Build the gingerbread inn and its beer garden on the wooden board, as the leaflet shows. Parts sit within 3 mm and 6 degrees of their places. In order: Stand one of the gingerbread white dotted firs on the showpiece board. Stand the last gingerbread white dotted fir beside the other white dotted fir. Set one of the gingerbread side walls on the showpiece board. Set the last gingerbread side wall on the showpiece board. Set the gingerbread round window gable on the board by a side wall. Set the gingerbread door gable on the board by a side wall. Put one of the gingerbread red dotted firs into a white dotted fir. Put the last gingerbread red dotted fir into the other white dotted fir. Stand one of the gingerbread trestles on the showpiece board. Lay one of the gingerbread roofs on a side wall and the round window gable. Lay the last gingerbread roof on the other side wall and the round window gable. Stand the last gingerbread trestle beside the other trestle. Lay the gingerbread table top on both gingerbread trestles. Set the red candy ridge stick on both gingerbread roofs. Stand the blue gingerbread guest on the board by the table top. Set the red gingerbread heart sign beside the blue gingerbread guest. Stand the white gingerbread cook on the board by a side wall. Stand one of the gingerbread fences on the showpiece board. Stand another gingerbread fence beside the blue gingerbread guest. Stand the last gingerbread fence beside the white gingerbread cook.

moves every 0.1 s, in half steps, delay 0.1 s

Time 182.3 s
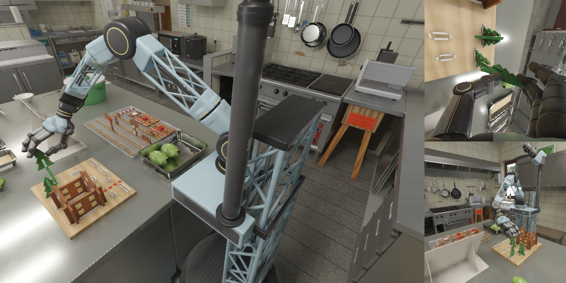C534 R322652444462579452451438438032t500501670i530576678m500556680r470576678e436530442

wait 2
R500504500500498500500
R500510500502496500500
R500514500
R502514500
hold
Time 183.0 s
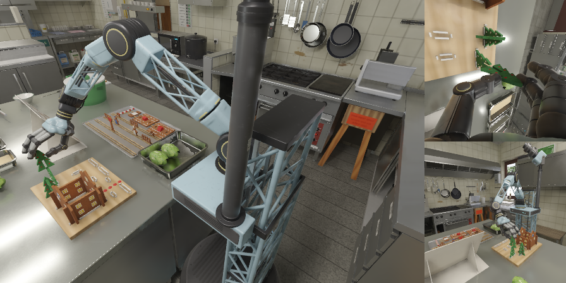C534 R322654444463579452452439437032t500501670i530576678m500556680r470576678e435532442

hold
R500500500
hold
hold
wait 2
R500508500
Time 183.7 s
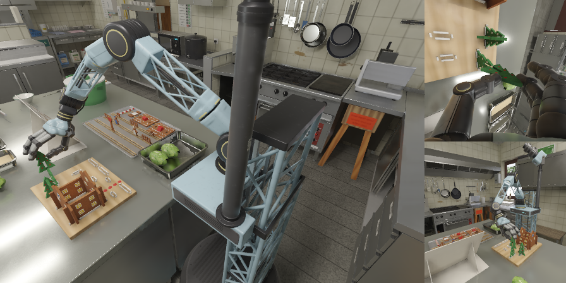C534 R322655444463579452452439437032t500501670i530576678m500556680r470576678e434532442

R500518500500500498500
R500530500
R500536500
R502536502
R502530502
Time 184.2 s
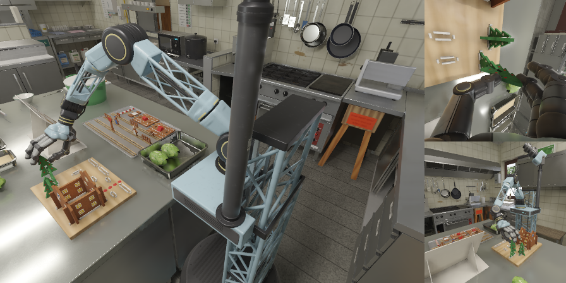C534 R322662444463580452452439437032t500501670i530576678m500556680r470576678e432535443

R502520500e492510498
R500514500
R500508500
hold
hold
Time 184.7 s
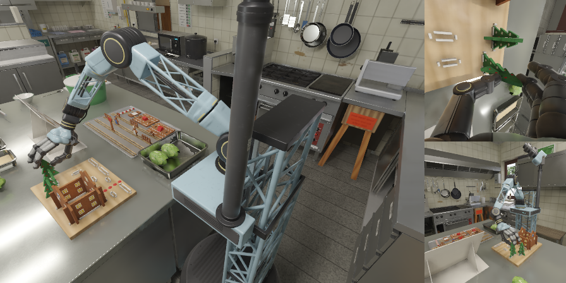C534 R322667444463580452452439437032t500501670i530576678m500556680r470576678e430538444

hold
hold
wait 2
R500512500
R500526500
R500536500
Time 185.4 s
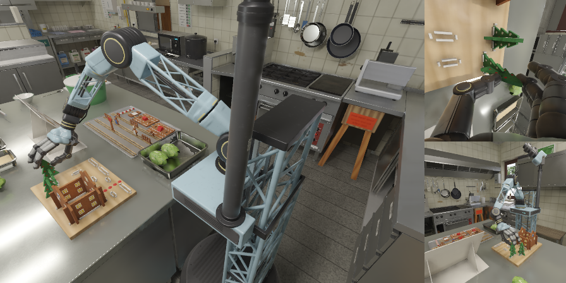C534 R322668444463580452452439437032t500501670i530576678m500556680r470576678e430539444

R500536502
R502530500
R502522500
R500510500
hold
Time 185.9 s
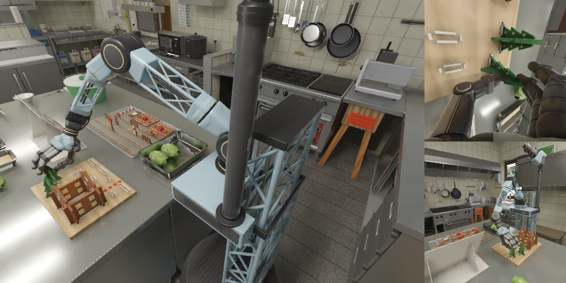C534 R322677444463580452452439437032t500501670i530576678m500556680r470576678e428544447

hold
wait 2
Rt500493504m500510499
Rt500490505
Rt500487506m500510499
Rt500495502m500507499
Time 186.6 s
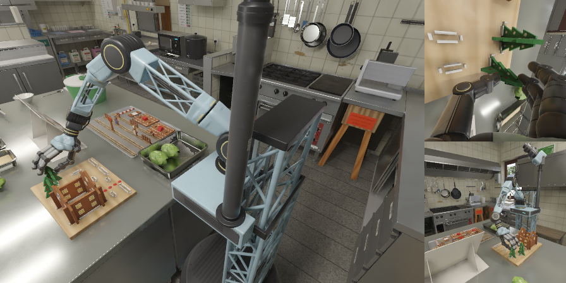C534 R322677444463579452452439437042t500497672i530576678m500563679r470576678e428544447

Rt500500499m500505499
Rt500503498
hold
Rt500501499
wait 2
R502486502
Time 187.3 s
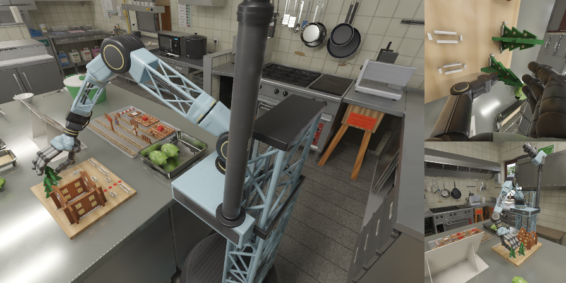C534 R322677444463580452452439437053t500494673i530576678m500570678r470576678e428544447

R504466504
R506438508e520464489
R510420512e527454483
R523418525502500498500e533448483
R540426542508500494500
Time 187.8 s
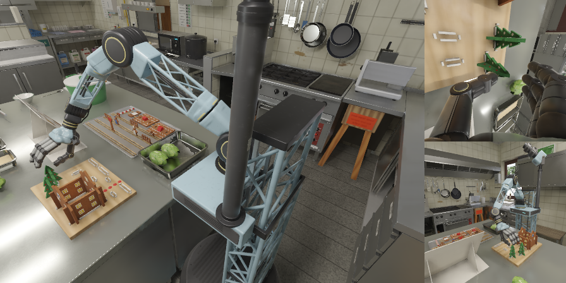C534 R323665446463579452452439437053t500494673i530576678m500570678r470576678e432537445

R554442558512500490500
R565456568514500487500
R569464573514502487500
R571464575515502485500e530464487
R571462575515500485500e525468483
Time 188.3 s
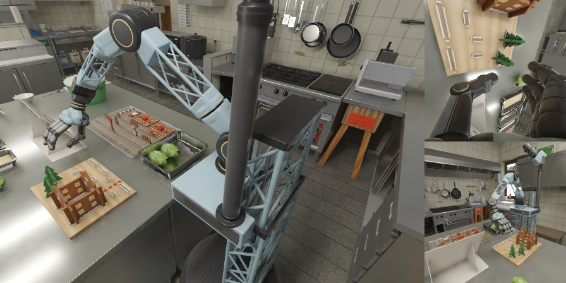C534 R338650462469587461447450432053t500494673i530576678m500570678r470576678e442523442

R569462573515500485500e526472487
R569462575515502485500e526474491
R569462575516502487500e526474491
R571462573516500487500e524476491
R569460573515500485500
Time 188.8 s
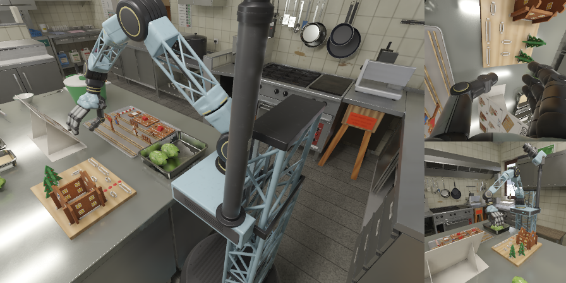C534 R357639482478594474441466427053t500494673i530576678m500570678r470576678e450515439

R569460573515502485500
R569458571516502487500
R569458571514500487500
R567456571513500485500e516488493
R565458571515502485500e512490492
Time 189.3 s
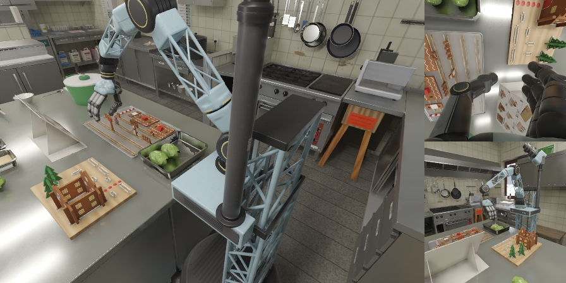C534 R376628502488598487438482424053t500494673i530576678m500570678r470576678e458508439

R563460568516502487500e514490495
R556468560512500490500e510492500
R546482548510500492500
R529496531508500494500
R517506517506500494500
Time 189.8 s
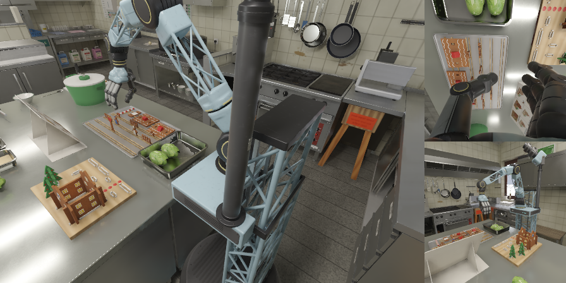C534 R392619519497600498436497423053t500494673i530576678m500570678r470576678e462505438

R506506510
hold
R502500500
hold
B499500500
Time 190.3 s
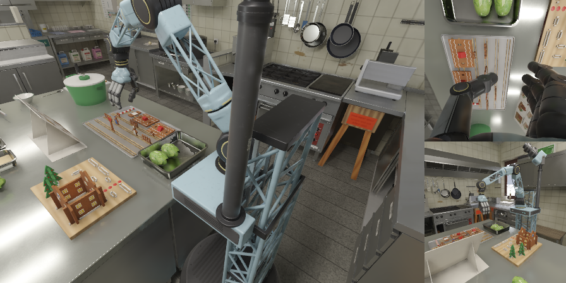C534 R394620522500600501436501423053t500494673i530576678m500570678r470576678e461506438

B493500499
B481500498
B468500497
B456500497
B447500495
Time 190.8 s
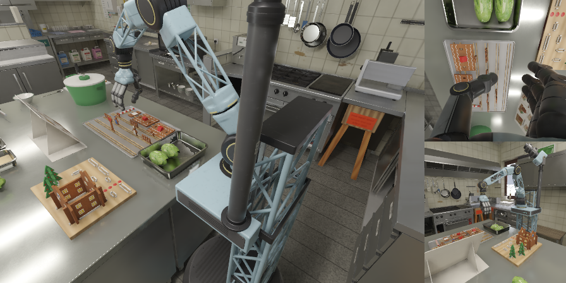C534 R401620518500600501436501424053t500494673i530576678m500570678r470576678e468506434

B442500494
B439500494
B440500494
B444500494
B451500494
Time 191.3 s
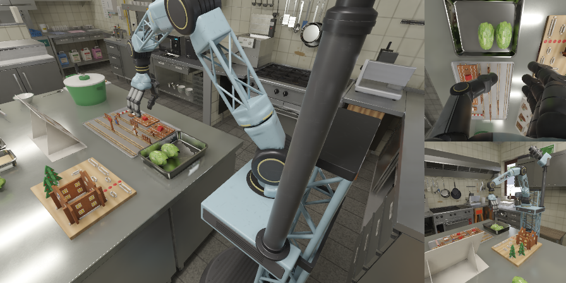C534 R427620500500600501434501425053t500494673i530576678m500570678r470576678e492506415

R498502502 B461500495
B474500497
B488500499
B498500497
B501500491
